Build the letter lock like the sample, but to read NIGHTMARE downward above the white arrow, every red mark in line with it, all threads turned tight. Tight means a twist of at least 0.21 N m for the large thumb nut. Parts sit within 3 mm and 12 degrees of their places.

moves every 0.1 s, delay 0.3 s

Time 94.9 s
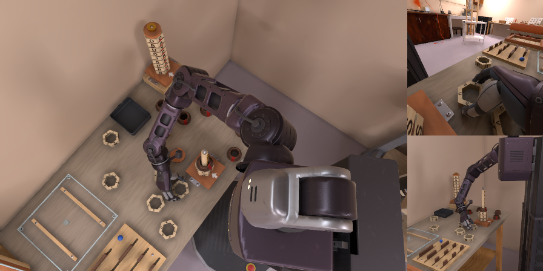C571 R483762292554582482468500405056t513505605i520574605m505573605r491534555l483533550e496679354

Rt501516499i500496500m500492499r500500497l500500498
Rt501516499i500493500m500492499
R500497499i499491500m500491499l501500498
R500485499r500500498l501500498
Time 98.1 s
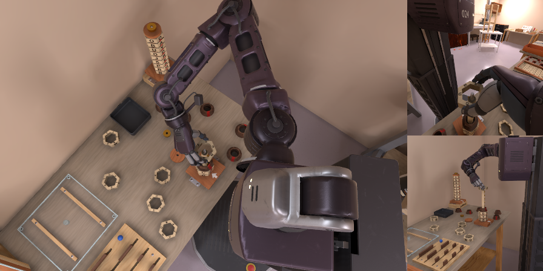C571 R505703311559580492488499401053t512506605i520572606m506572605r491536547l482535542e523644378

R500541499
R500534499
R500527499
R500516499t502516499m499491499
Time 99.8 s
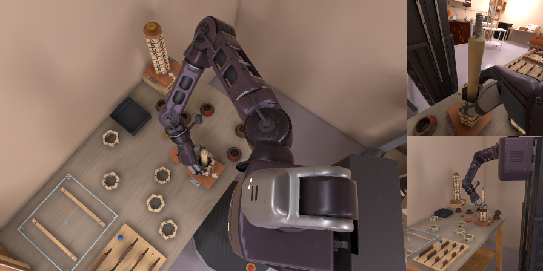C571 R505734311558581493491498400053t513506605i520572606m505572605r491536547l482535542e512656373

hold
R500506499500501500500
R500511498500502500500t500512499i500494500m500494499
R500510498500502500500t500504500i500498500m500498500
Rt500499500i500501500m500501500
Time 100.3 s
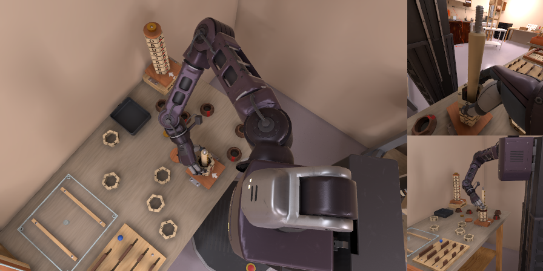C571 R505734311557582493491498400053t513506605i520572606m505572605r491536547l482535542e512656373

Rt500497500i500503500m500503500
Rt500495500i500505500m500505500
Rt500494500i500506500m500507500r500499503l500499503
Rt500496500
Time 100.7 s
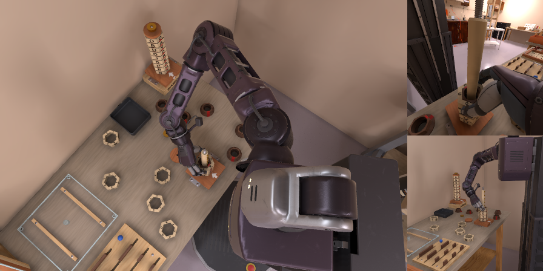C571 R505737310557581492489498401056t513504605i520573606m505573606r491536547l482535542e511658373

Rt500499500r500498506l501498505
R498498500r500500504l500499502
R488491502501500500500r500500503l500500501
R477484506502500500500r500500502l500500501
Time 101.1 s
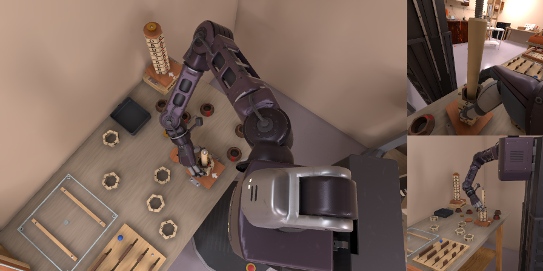C571 R505737310557582492489498401068t513498605i520579606m505580606r491535550l481534545e511658373

R470485519
R471492534t500504500i500497500m500495500r500499502l501499503
R482501545500498500500
R496507549500495500500t500504500i500497500m500495500
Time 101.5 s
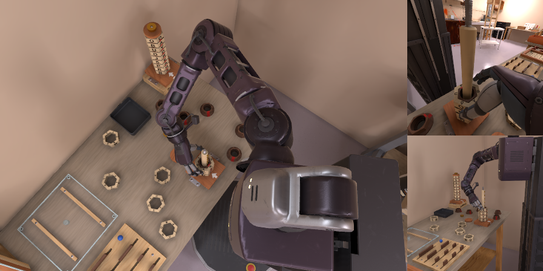C571 R499733312557582493489499401068t513499605i520579606m505580606r491534554l481533547e510655373

R513512546501491500500t500504500i500497500m500496500
R526515540501488500500i500497500e511499504
R538516531501485500500i500497500e511499504
R546515524500483500500t500503500i500499500m500498500
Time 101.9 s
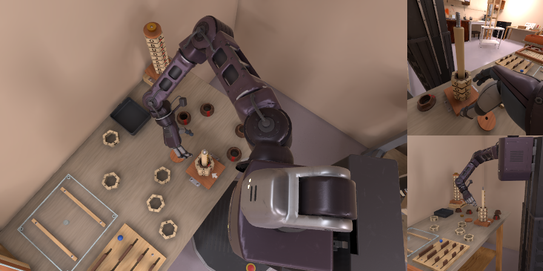C571 R493734330558582495492499400060t513503605i520576606m505575606r491533555l482532550e512655374

R550514517500483500500t499501500i500499500m500499500
R551514513500483500500t500505500i500499500m500497500
R552514510501482500500t499500500m500501500
R552514508501482500500t500499500m500501500
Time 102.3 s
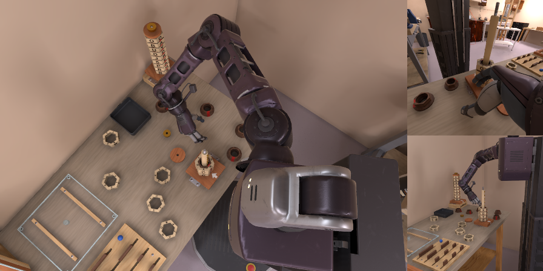C571 R509740343557582507513499401054t513506605i520573606m505572606r491533555l482532550e518655376

R550515505500484500500e521506503
R546516504500486500500e519511501
R536518503500489500500
R524518502500492500500
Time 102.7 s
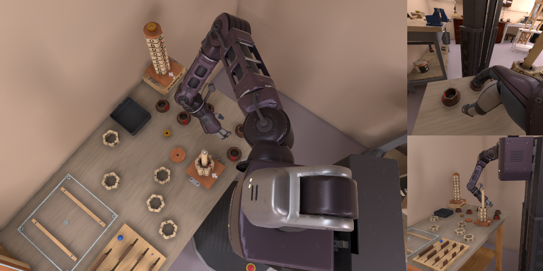C571 R529746347554582520535500406053t512507605i520573606m505572606r491533555l482532550e525656377

R511512500500495500500
R504505499
hold
hold
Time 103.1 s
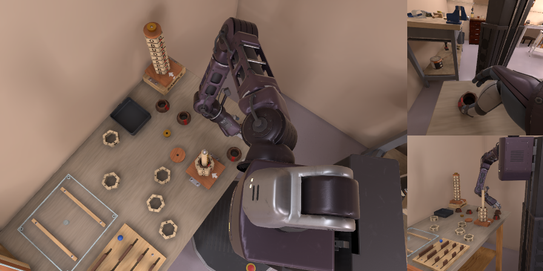C571 R541752349551582527547500412053t513507605i520572606m505572606r491533555l482532550e527660377

hold
R499509499
R498518499t500504500i500497500m500495500
R499520499
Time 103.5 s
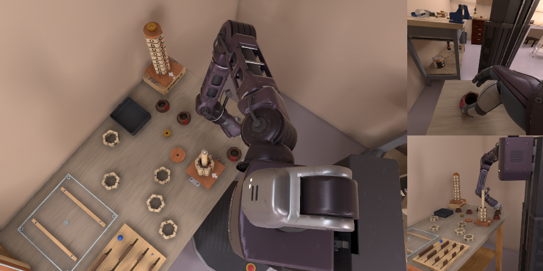C571 R542753349550582528549500413053t513507605i520572606m505572606r491533555l482532550e527661376

R499515500t500504500i500496500
R500507499t500499500i500500499m500499500
R500502499t500505499i500498499m500497499
R500500499t500502500i500498500m500499500
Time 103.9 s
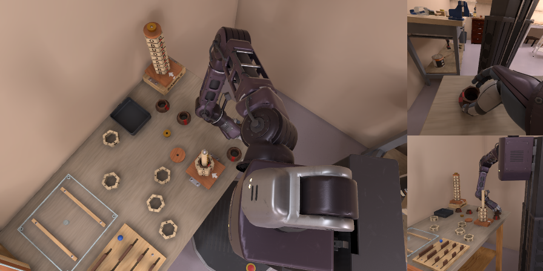C571 R542760349550582528549500413046t513510605i520569606m505568606r491533555l482532550e524665374

Rt500505499i500497500m500497499l500501499
Rt500504500i500495500m500496500l500501500
Rt500504500i500495500m500495500
Rt500499500i500495500m500501500
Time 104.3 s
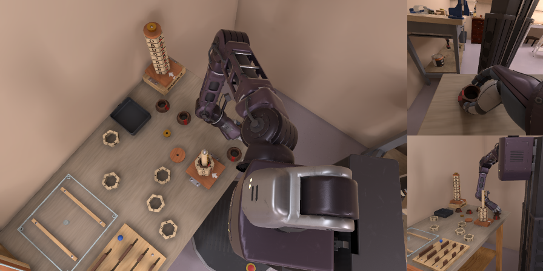C571 R542761349550582528549500413041t513513604i520567605m505566605r491533555l482533550e523666374

Rt500504500i500499500m500499500
Rt501512498i499497499m500496498r500501498l501500498
Rt501519496i499494499m500492498r500500497
Rt501518496i499492499m500492498
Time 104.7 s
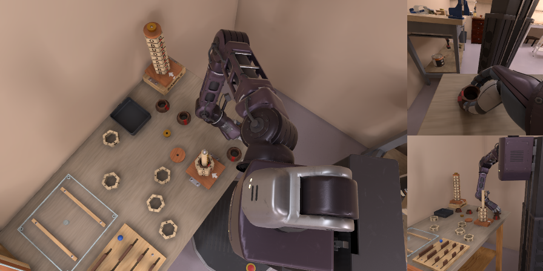C571 R542761349550582528549500413038t513513604i520563605m505564605r491533555l482533550e523666374

R500497499i499490499m500491498r500500498l500500498
R498483498500501500500m500490498r500500498
R495468497500503500500r500500498l500500498
R484461493500509500500t501517496r500500498
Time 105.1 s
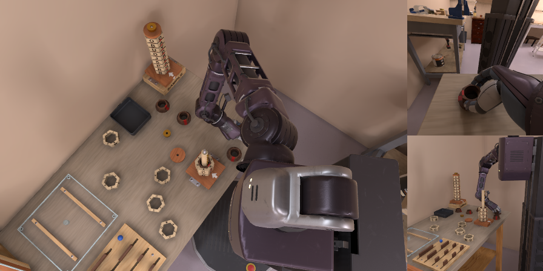C571 R542761349550582528549500413035t513516604i520564605m505564605r491533553l482533547e523666374

R474462489500515500500r500500498l501501498
R465466486500519500500
R463470484500521500500t501518496r500501498l500501498
R463472484500521499500
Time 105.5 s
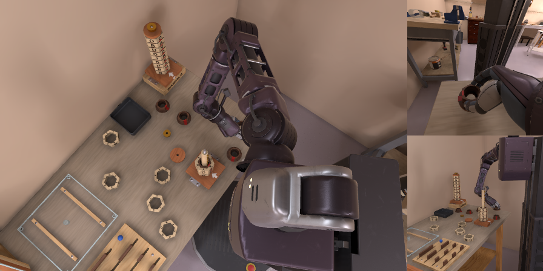C571 R537748347552582522540500408035t513516604i520564605m505563605r492533550l482534545e529657377

R464473484500521499500
R464472484500521500500
R463471483500521500500r500501499
R464470483500521500500
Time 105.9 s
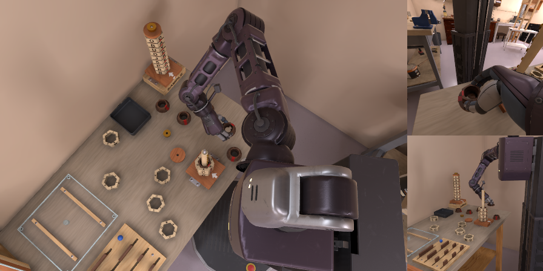C571 R522736340557582507513500401035t513516604i520563605m505563605r492534548l482535543e531653379

R464470482500521500500
R466469481500521500500
R466467480500521500500
R467466478499521500500
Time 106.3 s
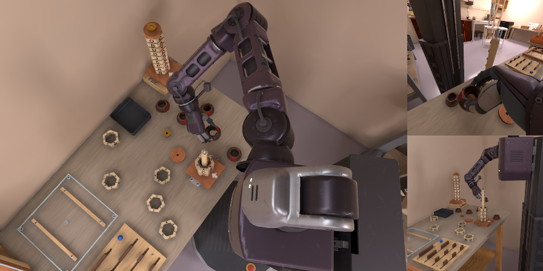C571 R508725334557582491485500401035t513516604i520563605m505563605r492535548l482535543e532649379

R467465477499521500500
R468465477500520500500
R469464476500520500500
R470464475500521500500
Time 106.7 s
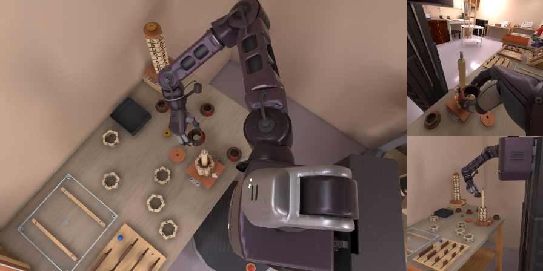C571 R495712325552582476458500409035t513516604i520563605m505563605r492535548l482535543e534646380

R472464475500521500500
R475467477500519500500
R478472479499516500500
R484479484499512500500
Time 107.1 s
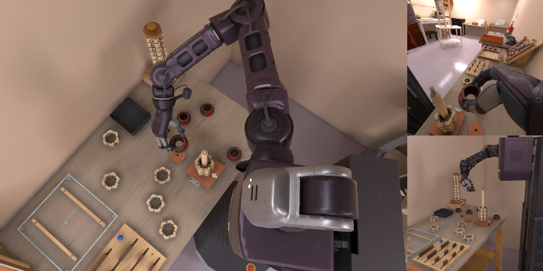C571 R482698316543582463435500424035t513516604i520563605m505563605r492535548l482535543e533644380

R489485488499508500500
R493489492500506500500
R495493494500504500500
hold
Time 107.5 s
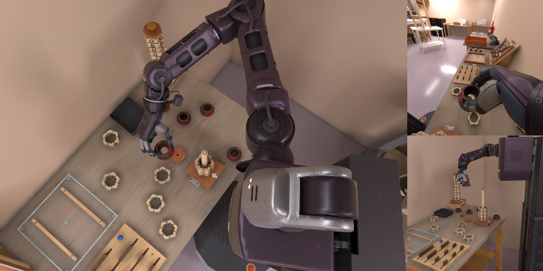C571 R475689309536582455423500437035t513516604i520563605m505563605r492535548l482535543e531643380

hold
hold
Re500498501
Re500497501 B496502492
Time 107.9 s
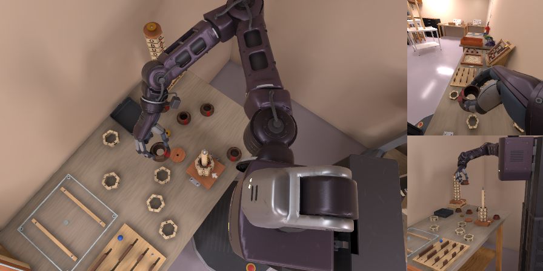C571 R474687308535582454420500439035t513516604i520563605m505563605r492535548l482535543e530641380

Re500497501 B487506476
Re500498501 B476512458
B468516444
B465518438
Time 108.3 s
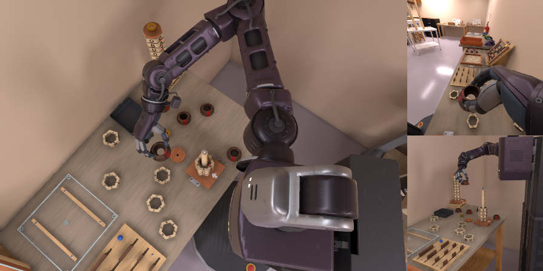C571 R476687309534582453419500442035t513516604i520563605m505563605r492535548l482535543e535640379

B467517440
B473514450
B482509466
hold
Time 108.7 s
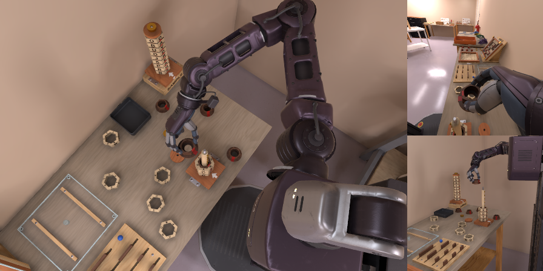C571 R499687311525582448410499456035t513516604i520563605m505563605r492535548l482535543e567639371

hold
hold
hold
hold
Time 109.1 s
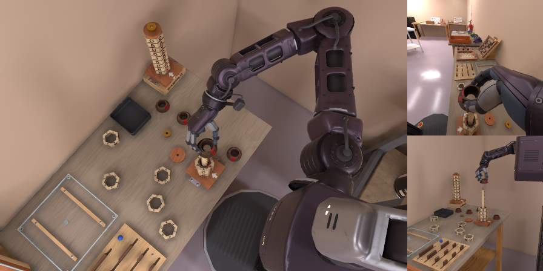C571 R506687311522582447408500461035t513516604i520563605m505563605r492535548l482535543e578639367

R502499497
hold
hold
R499502499
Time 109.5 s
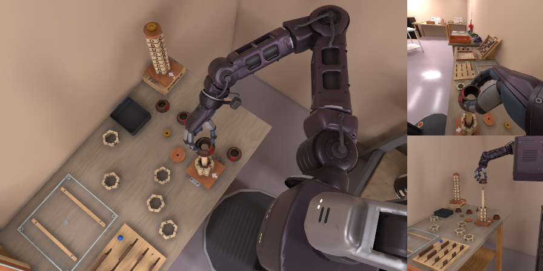C571 R506687312522582447408500461035t513516604i520563605m505563605r492535548l482535543e578639367

R499514499
R499526499500499500500
R499530499
R499526499
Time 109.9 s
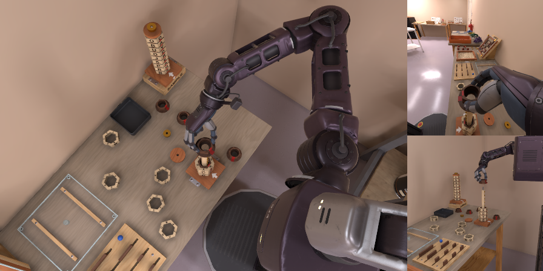C571 R505689312522582447408500461035t513516604i520563605m505563605r492535548l482535543e577640367

R499519499
R500514499
R500508498
hold
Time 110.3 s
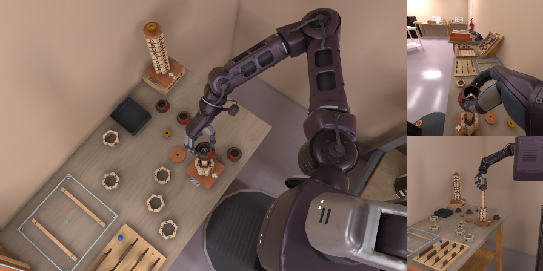C571 R505698312523582447408500460035t513516604i520563605m505563605r492535548l482535543e575642367

R500500499
hold
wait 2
R500519499t502518496i500491498r500501499
R499539498
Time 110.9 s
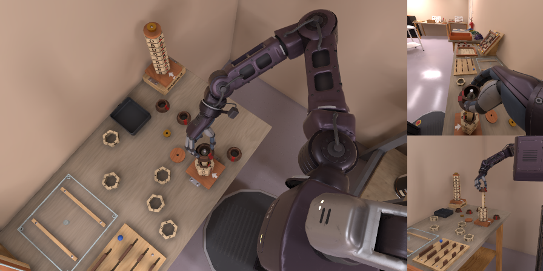C571 R505701312523582447408500460035t513516604i520563605m505563605r492535548l482535543e574643367

R500551498
R499550499
R500543499
R500534499
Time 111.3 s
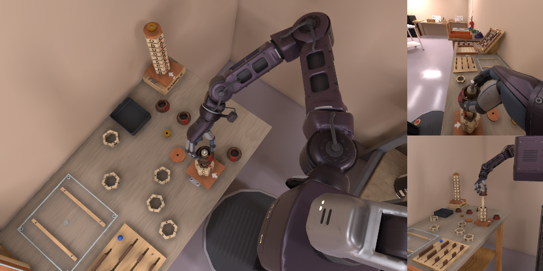C571 R505713311523582447408500460035t513516604i520563605m505563605r492536547l482535543e569647367

R500526499
R500519499
R500511499
hold
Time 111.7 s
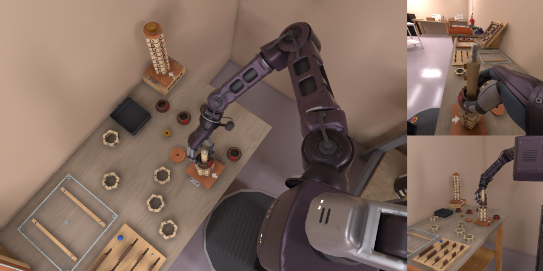C571 R505728312523582447408500460035t513516604i520563605m505563605r492536547l482535543e565654366

hold
hold
hold
hold
